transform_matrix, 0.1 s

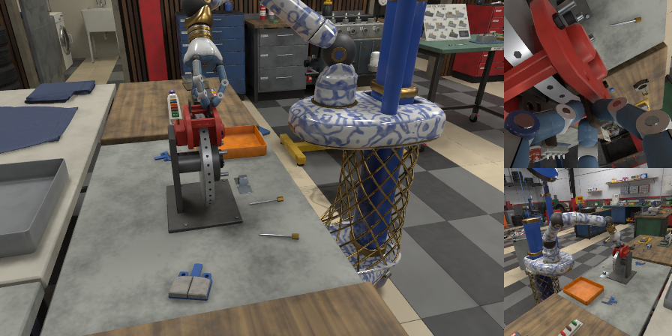R 536 311 1062, 1 60 -80, -50 69 51, 8, tips 0 -12 147, 12 6 147, -9 5 147. Base. Camera 630 1158 1318, -20 -87 -46, -97 23 -1
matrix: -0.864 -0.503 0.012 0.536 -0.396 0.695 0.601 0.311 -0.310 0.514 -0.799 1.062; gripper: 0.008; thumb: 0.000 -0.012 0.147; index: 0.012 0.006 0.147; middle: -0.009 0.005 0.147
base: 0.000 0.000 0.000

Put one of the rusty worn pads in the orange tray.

matrix: -0.864 -0.503 0.012 0.536 -0.396 0.695 0.600 0.311 -0.310 0.514 -0.800 1.062; gripper: 0.000; thumb: 0.000 0.007 0.137; index: -0.010 -0.006 0.132; middle: 0.011 -0.006 0.132
